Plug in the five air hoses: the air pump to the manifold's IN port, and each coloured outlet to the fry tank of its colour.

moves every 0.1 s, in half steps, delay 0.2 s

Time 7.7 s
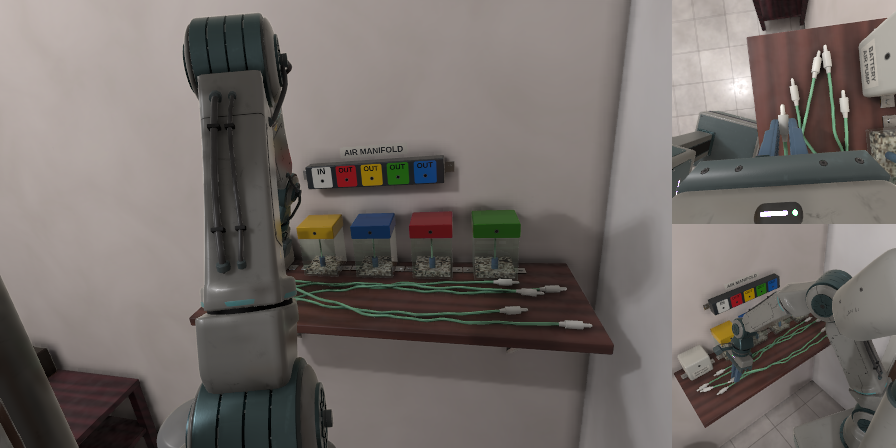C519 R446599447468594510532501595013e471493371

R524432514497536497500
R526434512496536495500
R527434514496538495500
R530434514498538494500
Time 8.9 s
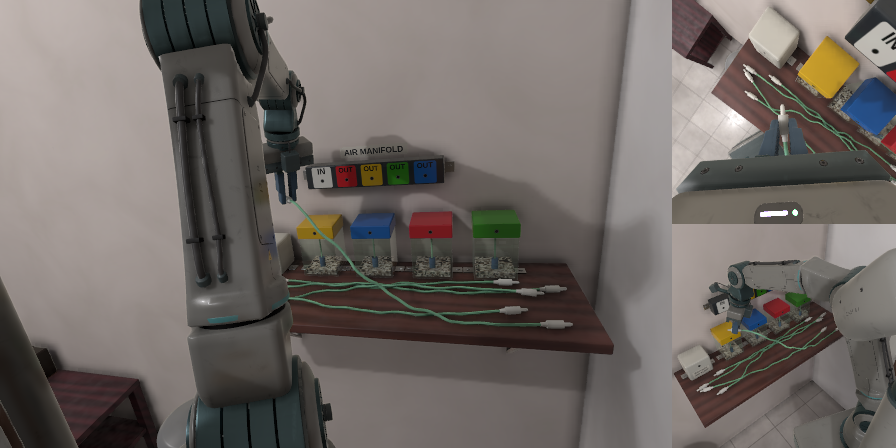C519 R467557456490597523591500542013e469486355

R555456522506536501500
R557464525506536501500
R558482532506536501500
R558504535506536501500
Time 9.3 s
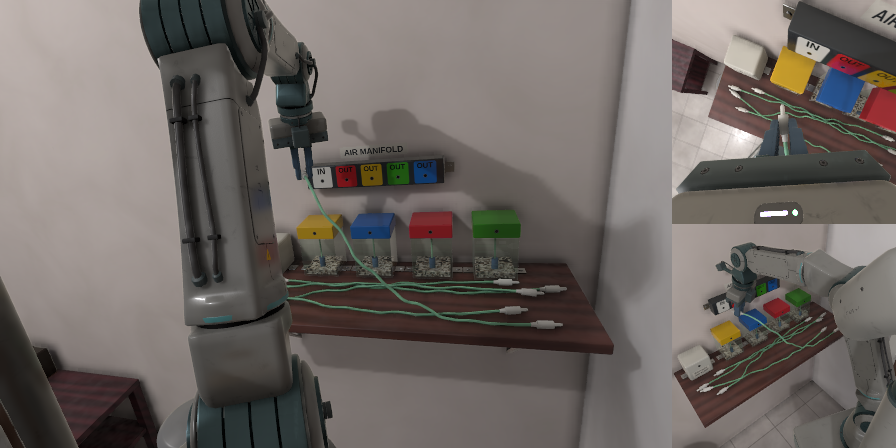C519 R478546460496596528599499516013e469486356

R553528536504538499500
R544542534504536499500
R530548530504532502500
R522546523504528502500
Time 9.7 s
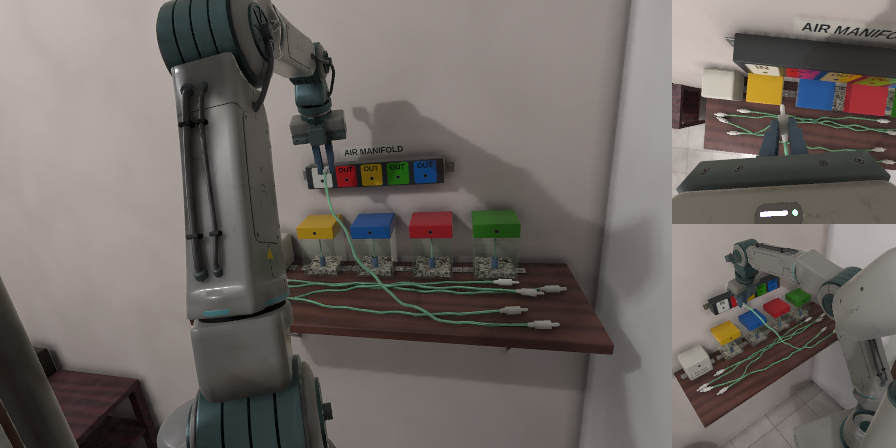C519 R490549468505595531599499488013e470488362

R516536516503516500500
R510524510
R507512505
R501504502500500500500
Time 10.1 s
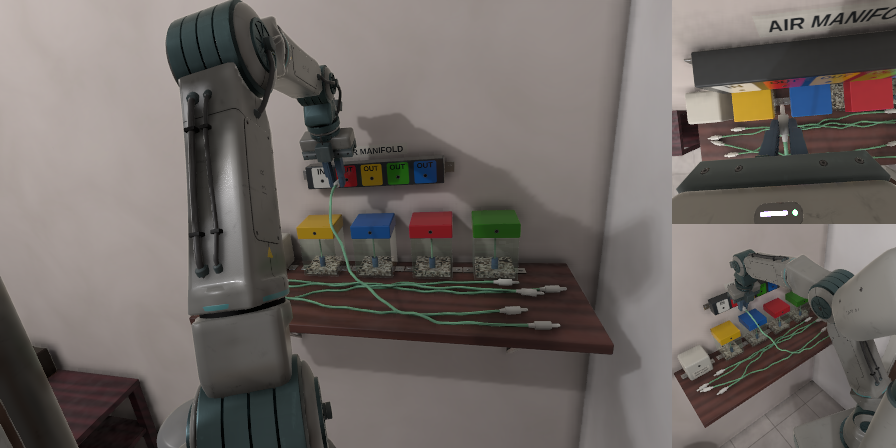C519 R494557472509594532596500472013e469491368

hold
R500500500
hold
hold
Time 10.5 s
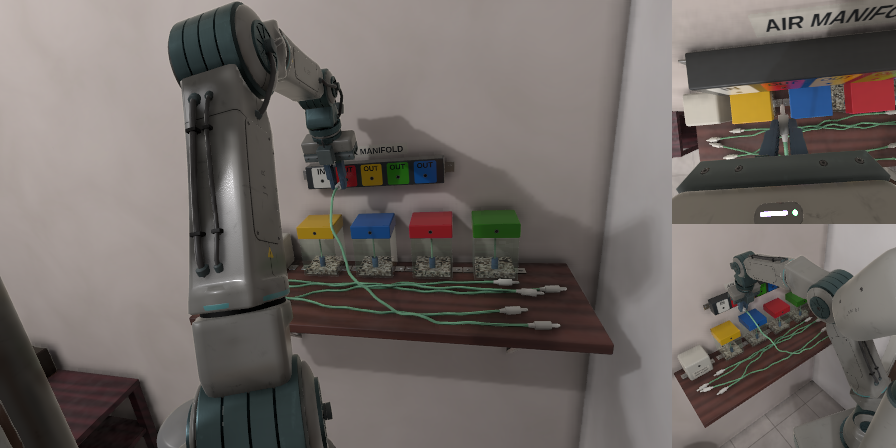C519 R495558473509594532596500472013e469491369

R504498505
R509498511
R511500517
R508498519
R507498518
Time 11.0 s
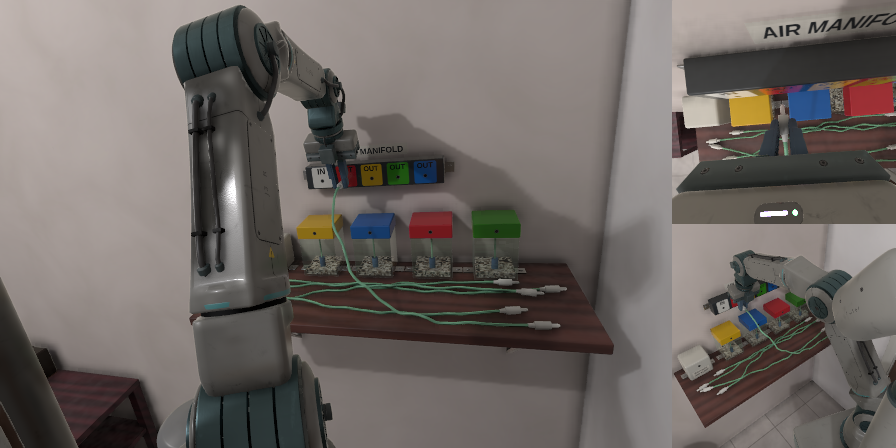C519 R496558474509594532596500472013e470492370

R506500513
R505500512
R503498513
R504500515
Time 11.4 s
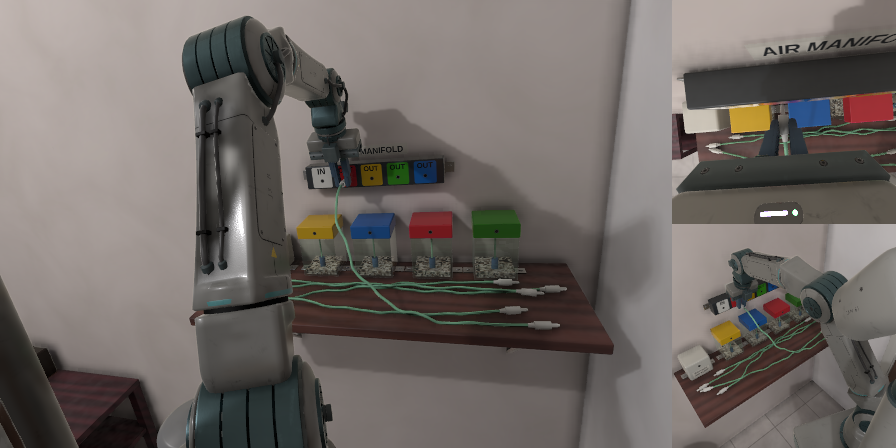C519 R497558478509594532596500472013e470494373

R506500516
R505500519502500499500
R505500519504500499500
R507500521506500498500
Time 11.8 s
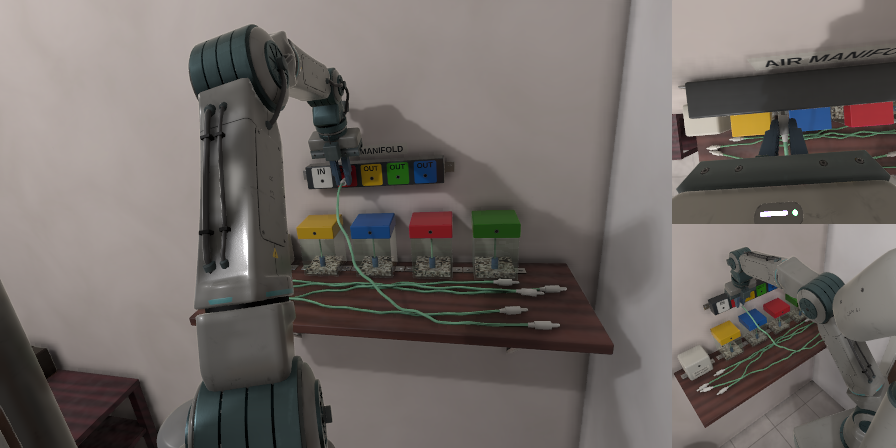C519 R498558480509595531596500472013e471496376

R508500522
R505500519506500498500
hold
hold
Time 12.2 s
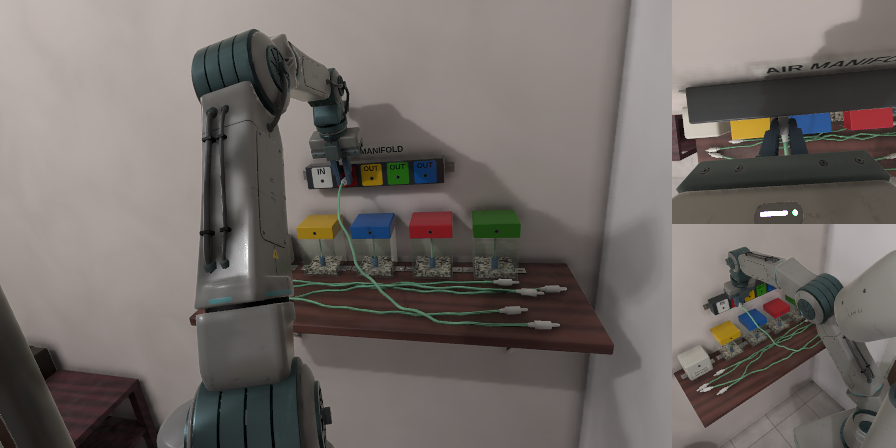C519 R498558482509594532596500472013e471497378

R507500528509500498500
R511502535512500498500
R511502538
R511500535509500498500
R506500526506500498500
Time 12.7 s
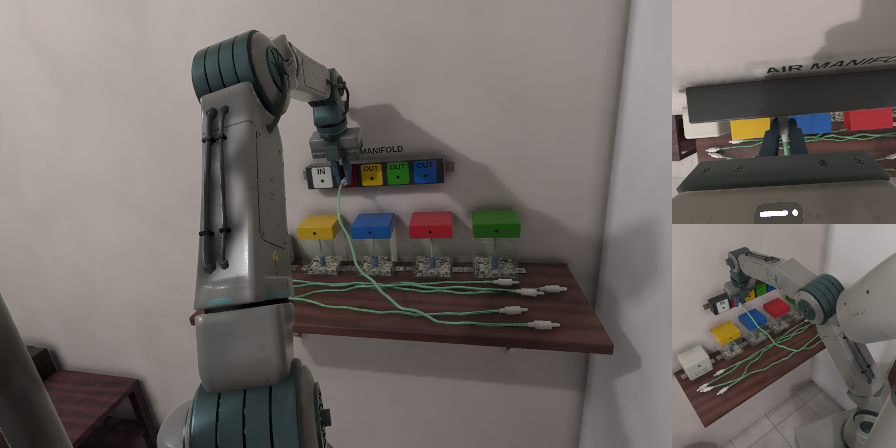C519 R498558482509594532596500473013e471498379

R504500515
R502500506503500500500
R500498497
R500498497500502500500
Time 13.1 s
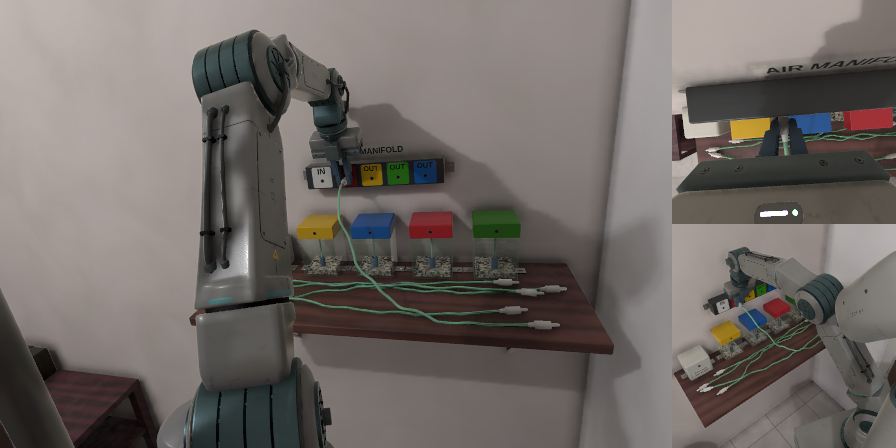C519 R498558482509594532596500473013e471497378

hold
hold
R500498497500500500512
hold
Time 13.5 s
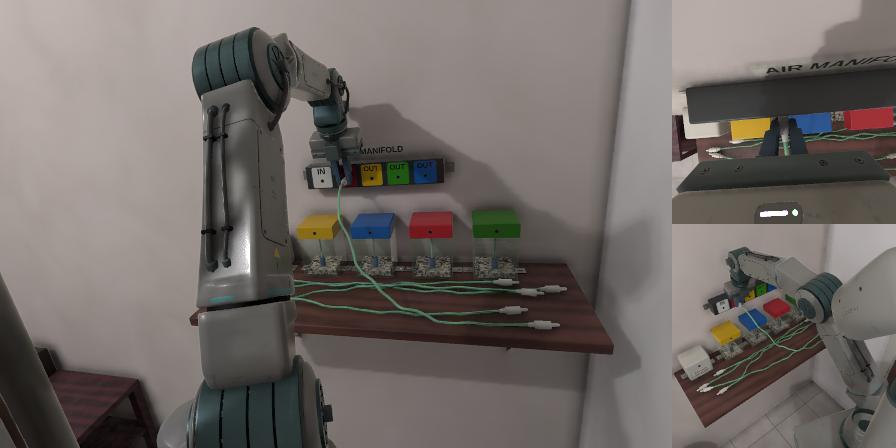C519 R498558482509594532596500472013e471496377

hold
hold
R500502500
hold
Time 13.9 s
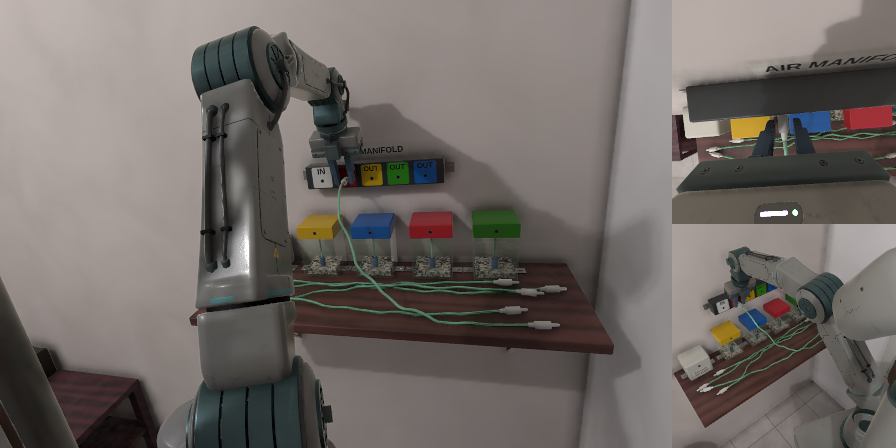C519 R498558481509594532596500472025e471496377

hold
hold
R498486491
R499472480500502500500
R511462457498510501500
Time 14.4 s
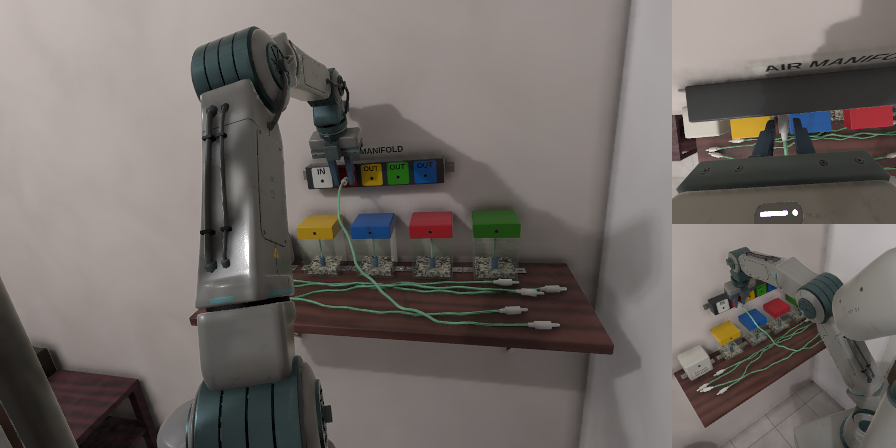C519 R498558481509594532596500472025e471496377

R529464437498520501500
R548486426497530503500e496474451
R562510428495534504500
R569530435495536504500
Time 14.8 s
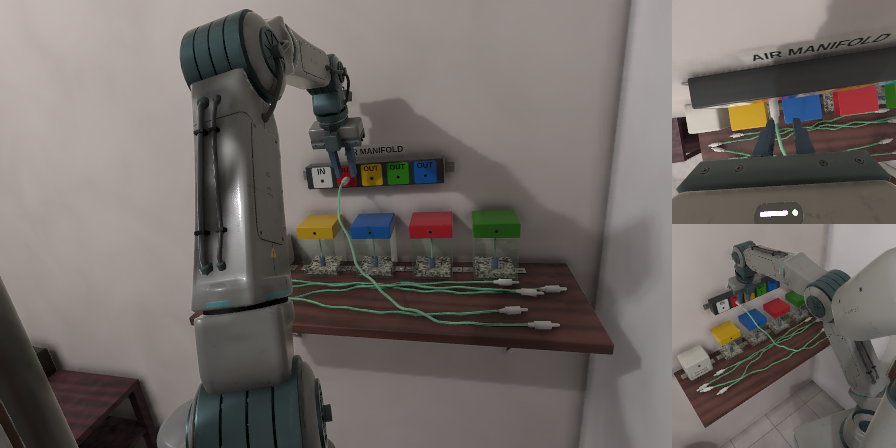C519 R501551473511595530594500465025e471492370

R574536439497538503500
R574538439497538503500
R572540440495538504500
R572542440495536504500
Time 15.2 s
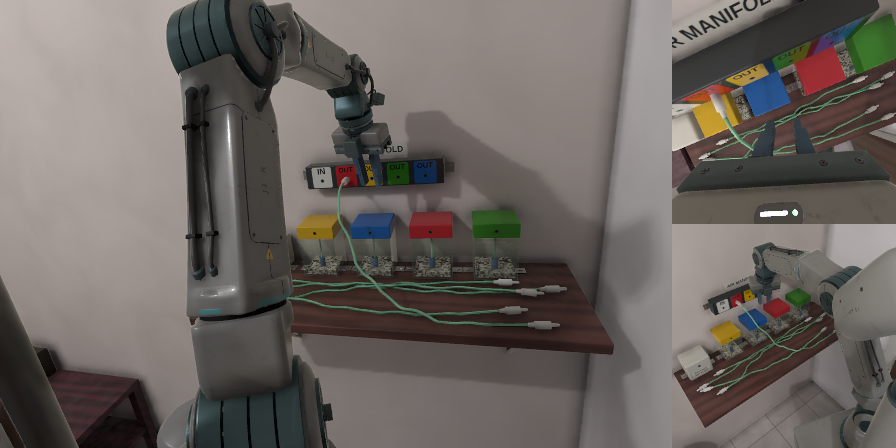C519 R515556458516596524581501441025e472489363

R572540440497536503500
R572538440497538503500
R571538441496538501500
R572540440497536500500
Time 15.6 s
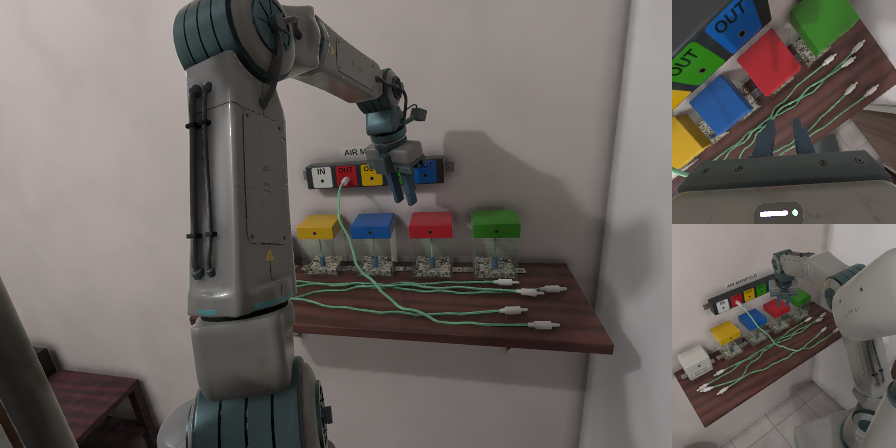C519 R530565445519597517562501421025e475488361

R572540440499536496500
R572540440501538494500e507508515
R571540441501538494500e507510521
R571540441499536496500
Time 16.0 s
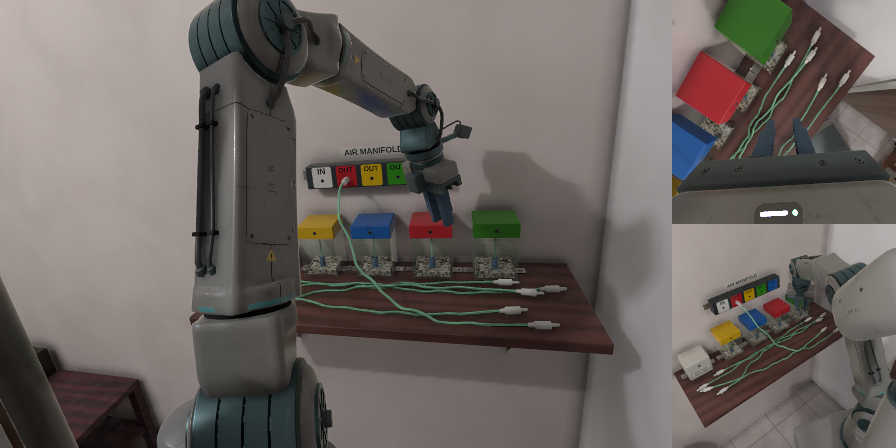C519 R546573432523597509538500407025e478489363

R572538440501536494500
R572540440501538494500
R570542440501538494500
R569548443499536496500
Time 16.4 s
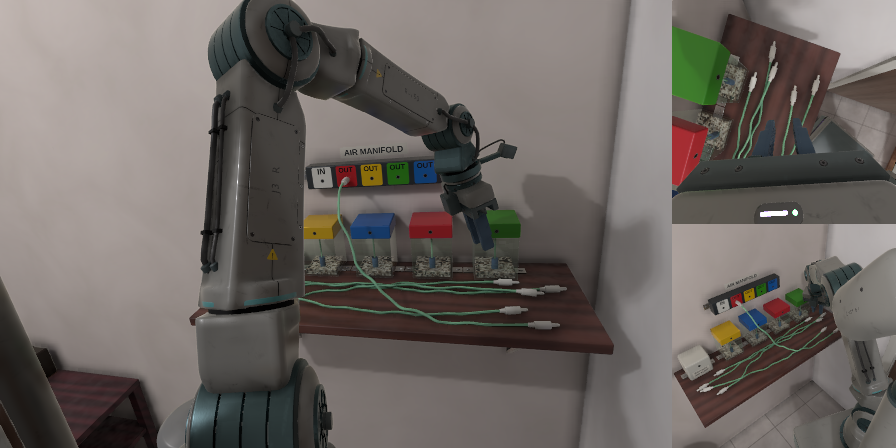C519 R561582419529596502510499401025e481491368

R565552446501534494500
R552560457501530494500
R537564469500522497500
R518552485499512498500
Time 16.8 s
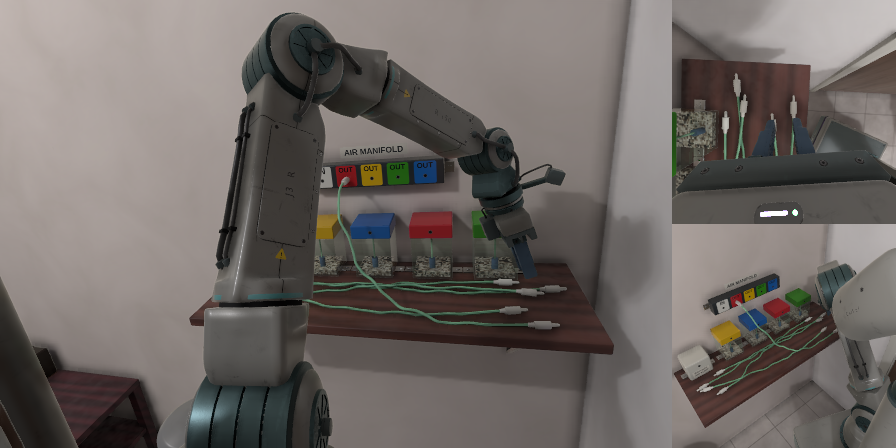C519 R576592407531595494483499401025e487497375

R506534495
R498516501
R500506500
R500502500
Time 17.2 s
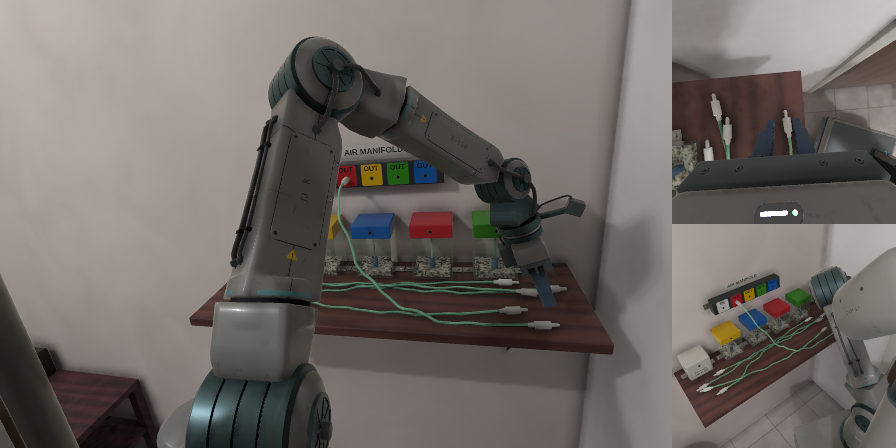C519 R581603402532594490472499404025e492502381

hold
hold
R497508500500498500500
R493518498502496499500
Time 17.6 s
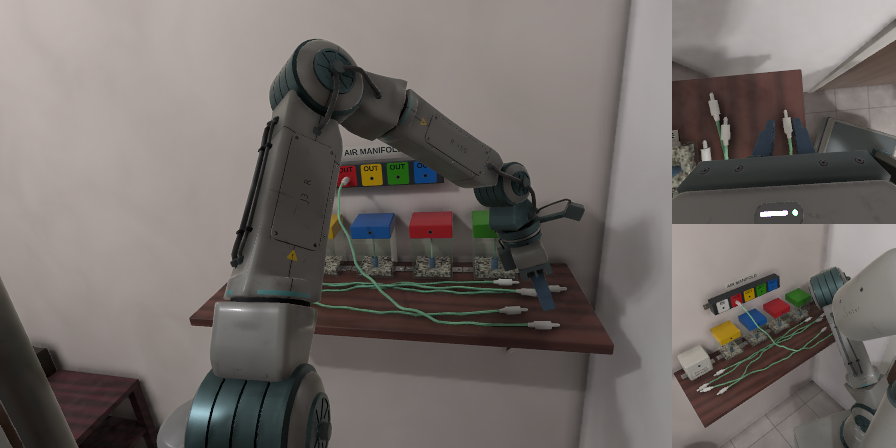C519 R581604402532594490472499404025e492502382

R492532496502492499500
R489540496500490500500
R492540496500492500500
R497534500
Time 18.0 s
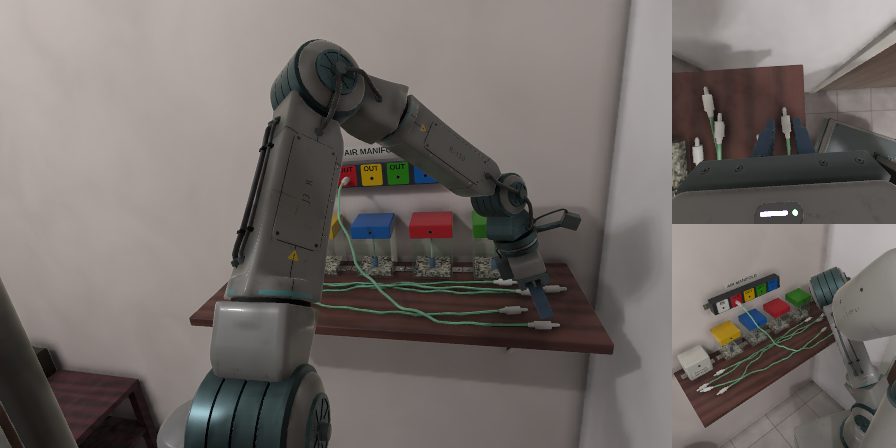C519 R580609402533594492477500403025e492503382

R500526500
R500516500
R500506500
hold
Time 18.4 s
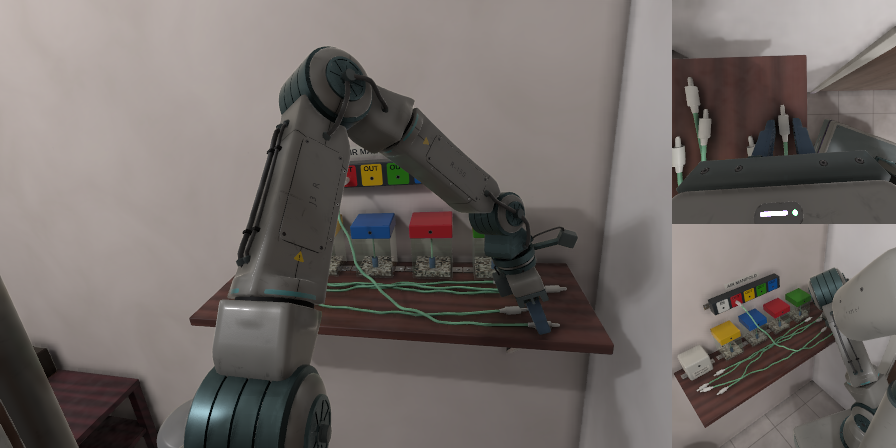C519 R579616402533594493479500402025e495505383

R500504500501500502475
hold
hold
hold
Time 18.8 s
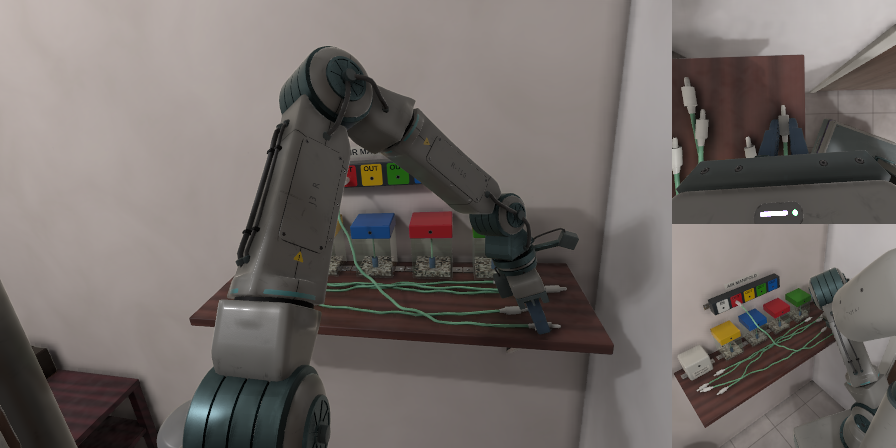C519 R579616401533594493479500402013e495505383

hold
R503504503500500500500
hold
hold
R501490502
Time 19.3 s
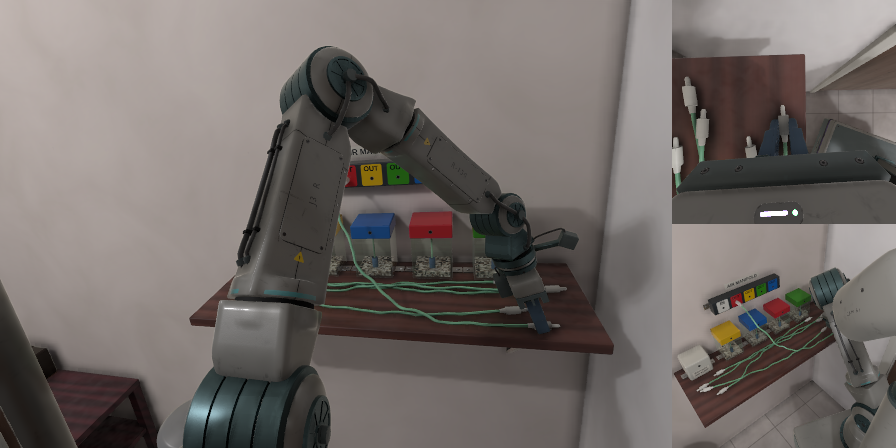C519 R579616401533594493479500402013e495505383

R500472503500498500500
R498450501500488500500
R495440504500478503500
R488440507499470506500
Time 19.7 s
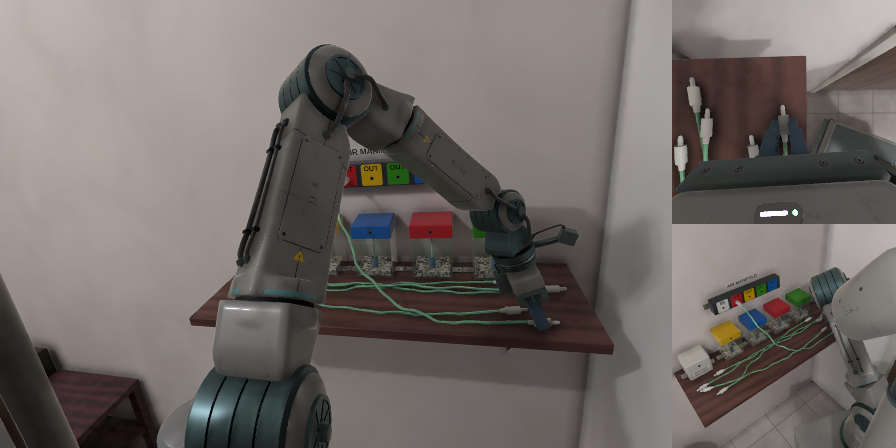C519 R579614402533594493480500402013e494504382

R479444515499466506500
R472450523498462504500
R466456528498462504500
R461464532499462506500
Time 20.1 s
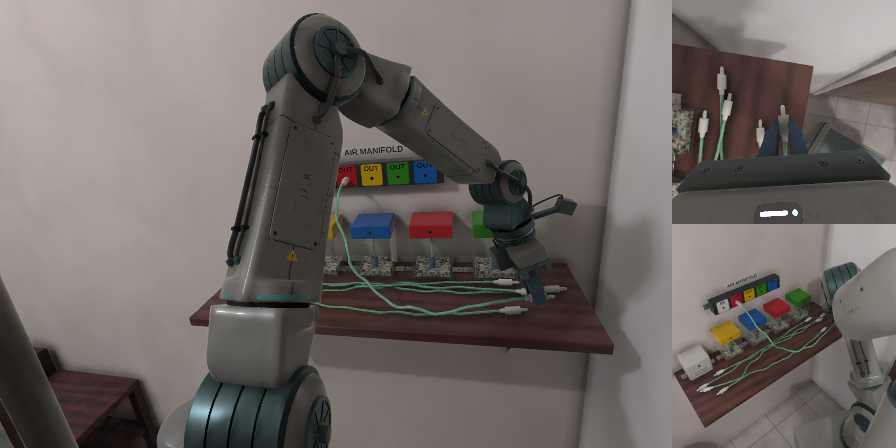C519 R576601404531595500500499400013e492496372

R456470534499462506500
R454476535499462506500
R454482538499462506500
R454484538499462506500
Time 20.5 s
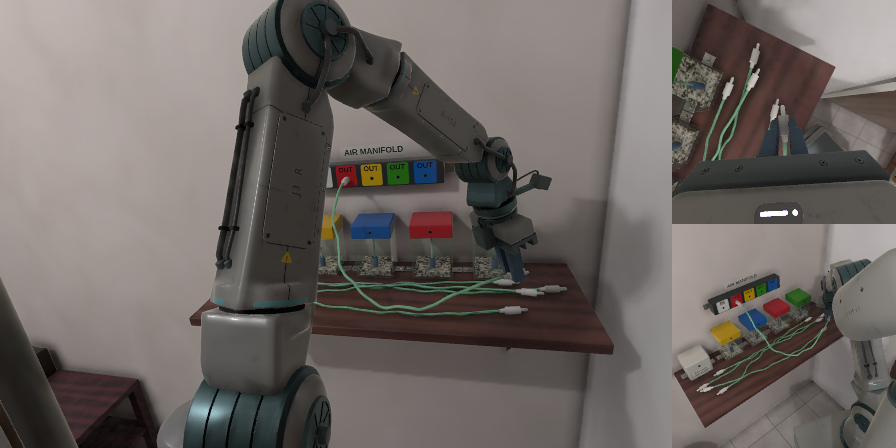C519 R568593410527596507529499404013e489491364

R454486538500462503500
R452486540503462500500
R452486540503462497500
R454486538503462497500
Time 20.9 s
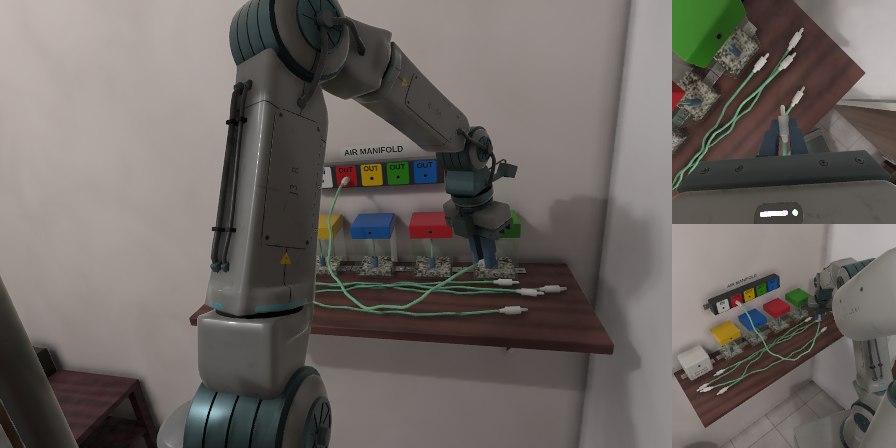C519 R558589419520597513555500416013e488489360

R454488541503462497500
R455488543504462499500
R456490544503462500500
R459494547502462499500
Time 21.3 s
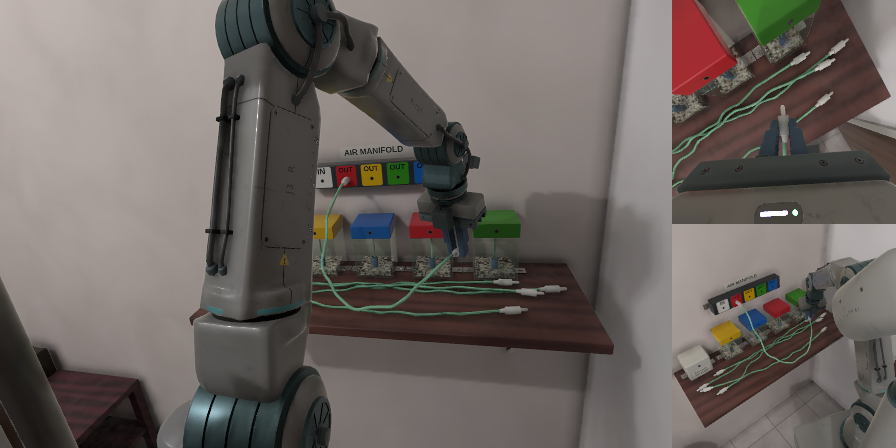C519 R548586427517596521576501435013e486487357

R464500551503462497500
R478506549503466497500
R492510543504472499500
R498512535503484500500e509514526
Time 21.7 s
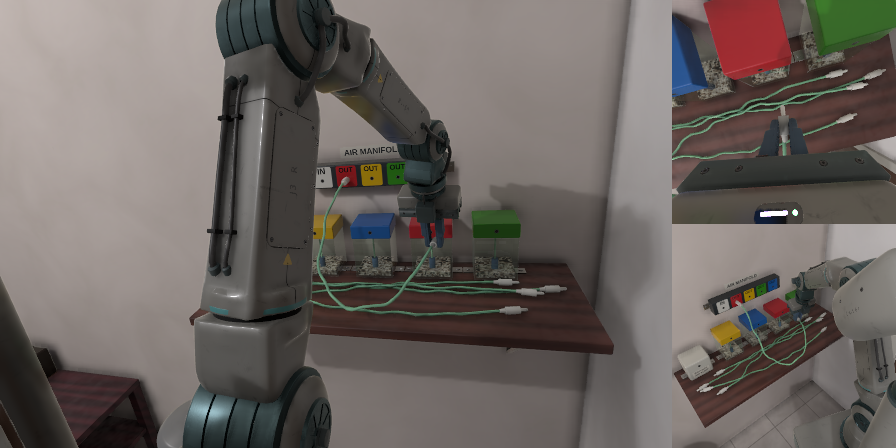C519 R539585438511596527592501460013e486488358

R502512524500494500500
R501506514
hold
hold
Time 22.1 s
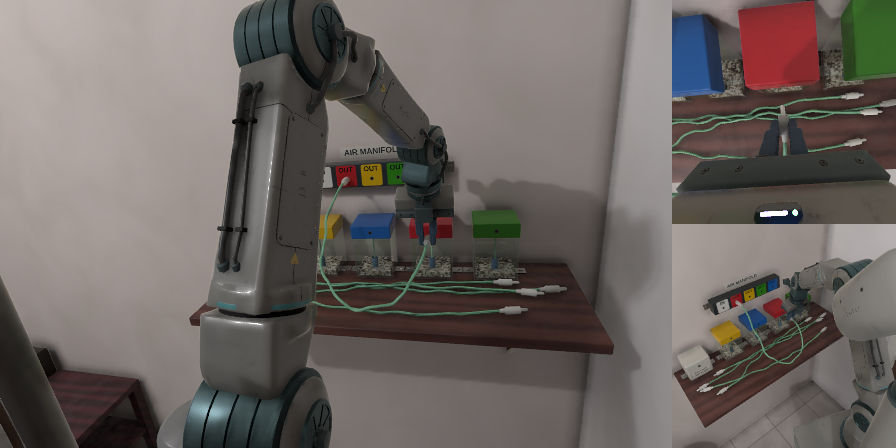C519 R538587445508595530596501473013e489491364

R500500500
hold
hold
R504500505
R509500511502500499500
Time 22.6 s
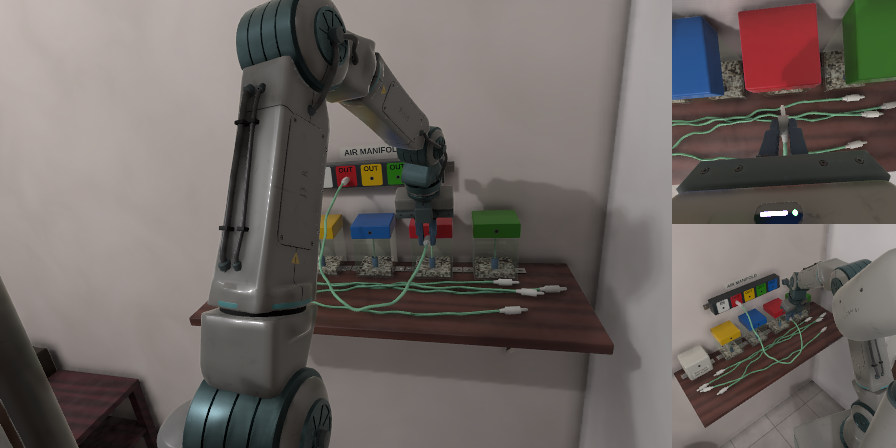C519 R538588446508595530596501473013e489491364

R510500518
R508500519
R507500518
R504500515
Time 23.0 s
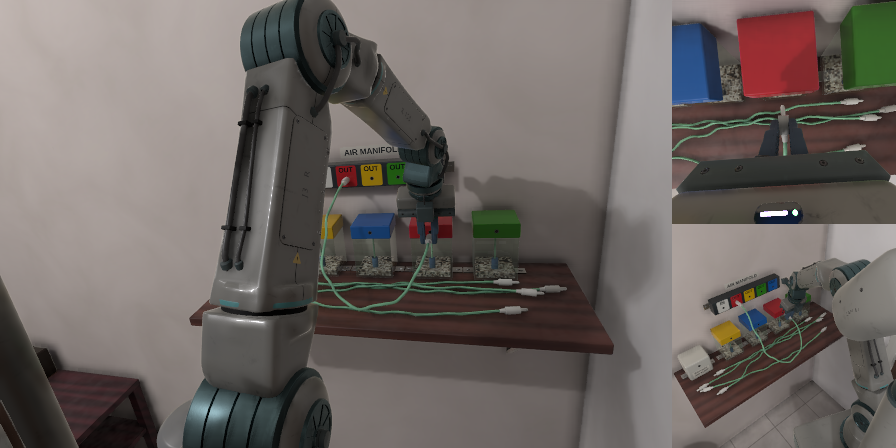C519 R540588448508595530596500473013e489492366

R503500513
R503500513
R503500513
R505500519
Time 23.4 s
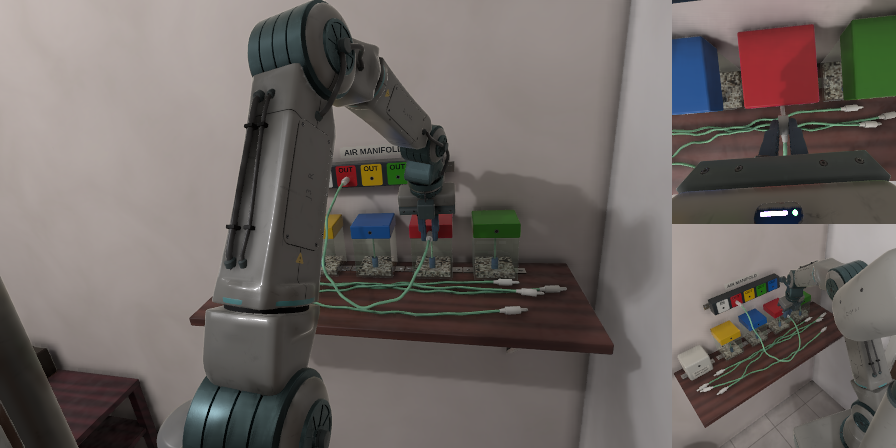C519 R541588452508595530596500472013e490494369

R508500525504500499500
R509500526506500498500
R510502534507500496500
R511502532507500496500
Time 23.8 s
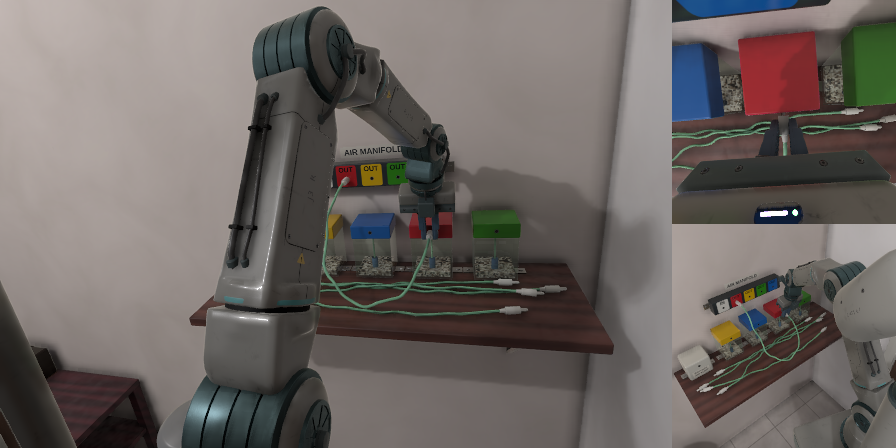C519 R541588454508595530596501472013e491495371

R510502531
R510502531
hold
hold
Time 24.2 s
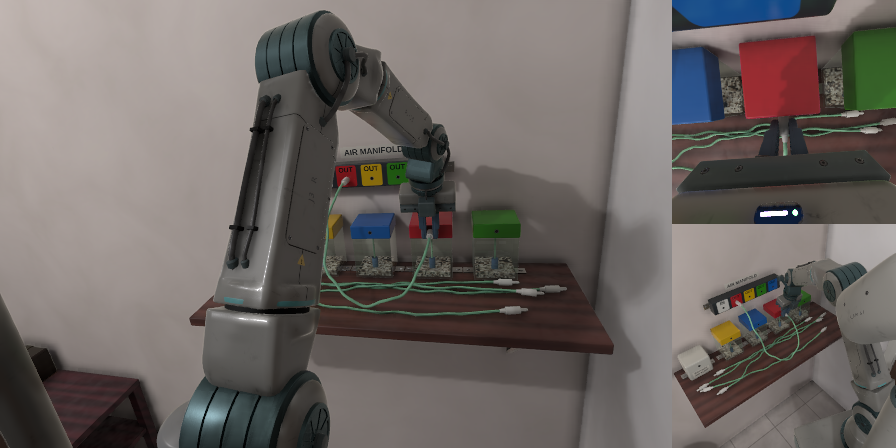C519 R542588455508595530596501473013e492496372

R508502522
R505500512506502498500
R501500504503502497500
R499500498502500499500
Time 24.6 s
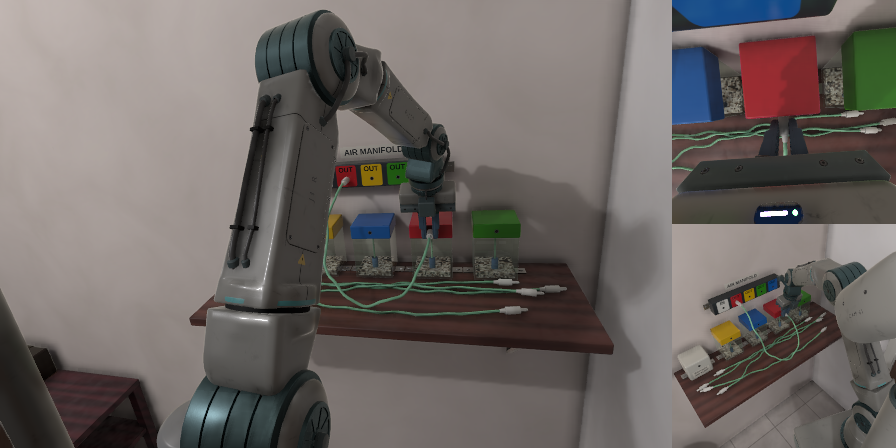C519 R542588455508595530596501473013e492496372

R499500498500500500500
hold
R499500498
hold
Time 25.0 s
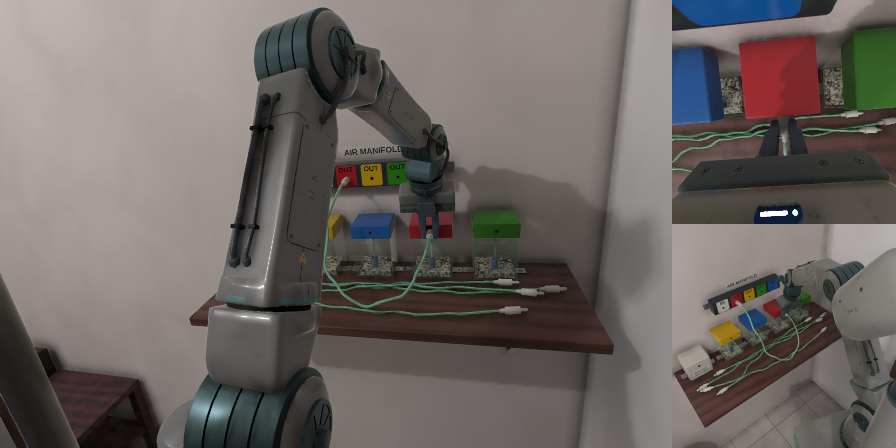C519 R542588455509595530596500473013e491495371

R499500498500500500512
hold
hold
hold
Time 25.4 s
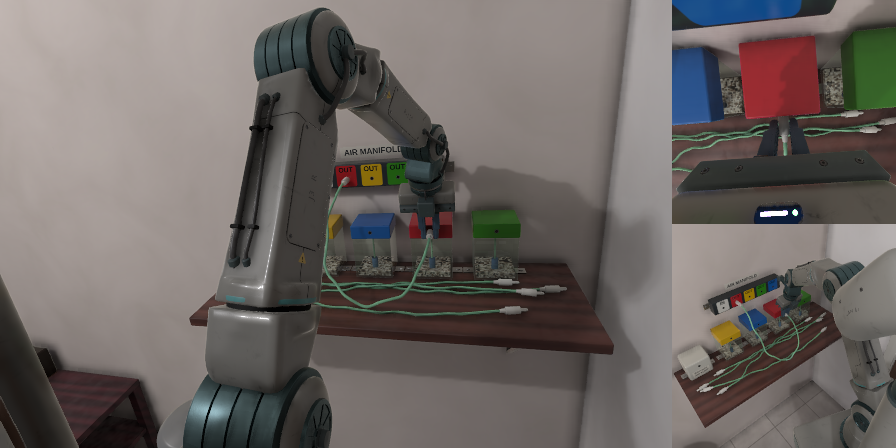C519 R542588455509595530596500473025e491495371

hold
hold
R498486491
R498472481
R502464467498510501500
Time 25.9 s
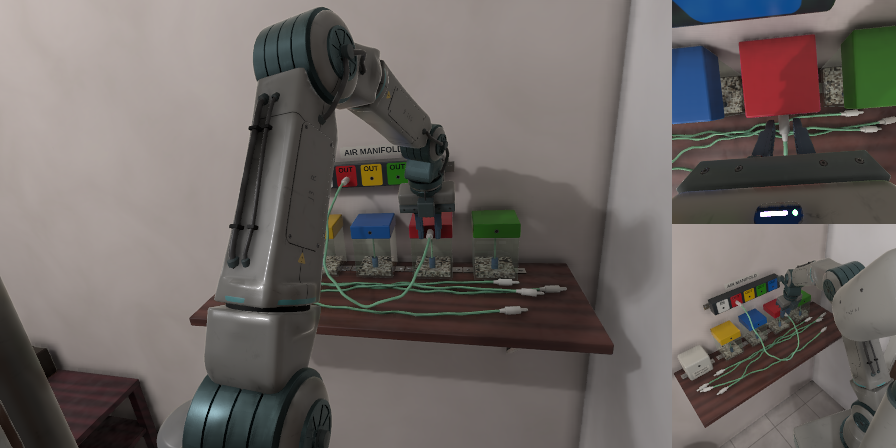C519 R541588454509595530596500472025e491495371

R508466460498520501500
R515476459498528501500
R522488458497534503500
R528500461497538503500
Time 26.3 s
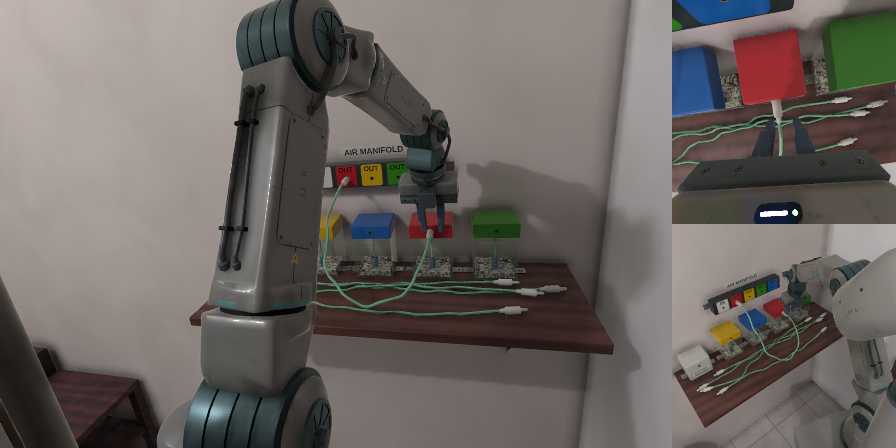C519 R542581447511595529593500463025e488491365

R530506464497538503500
R529510466497536503500
R530514467497536503500
R530514467497538503500
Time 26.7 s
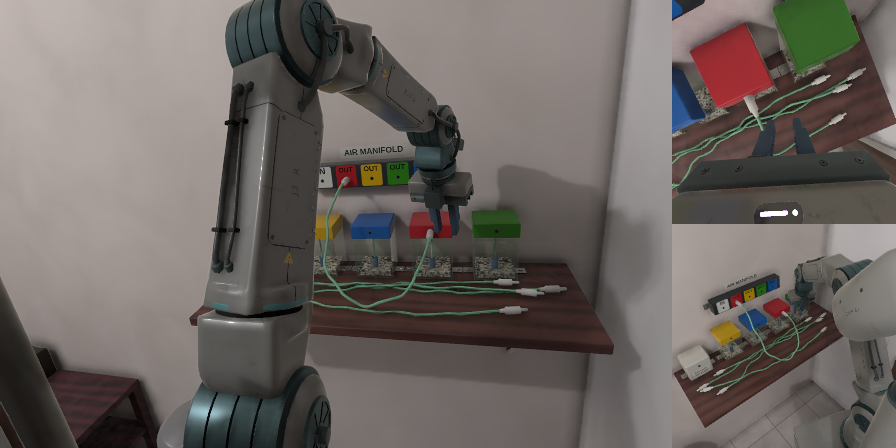C519 R548580439516596523579501439025e487490363

R531514469497538503500
R531516469497536500500
R531516472499536498500
R530518470500536497500
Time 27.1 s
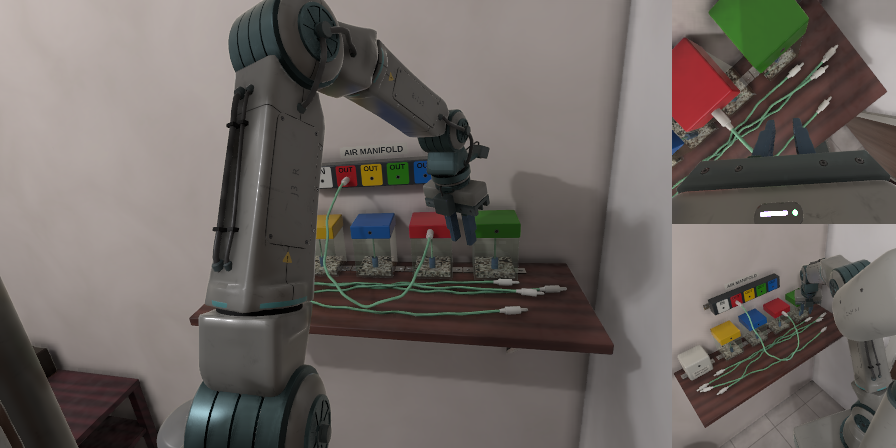C519 R555584432520597516559501420025e487491365

R531518469502536496500
R530520470501536494500
R530520473501536494500e490512526
R528522474501536494500
